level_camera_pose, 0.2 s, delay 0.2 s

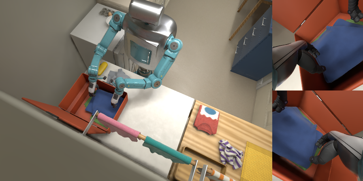R -319 1170 514, 6 99 13, -43 14 -89, 45, tips 15 17 124, 21 77 125, 4 77 125. L -142 1169 428, 6 99 13, 43 -14 89, 46, tips 15 -16 125, 21 -77 125, 4 -77 125. Base. Camera 1278, 1 91 41, 100 -2 0
R420792378506599513457514411045t500500500i500500500m500500500 L465792357506599513543486589046t500500500i500500500m500500500 B500500500

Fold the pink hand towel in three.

R420782378505599509457510410045m500499501 L465782357505600509543490590045i500499500
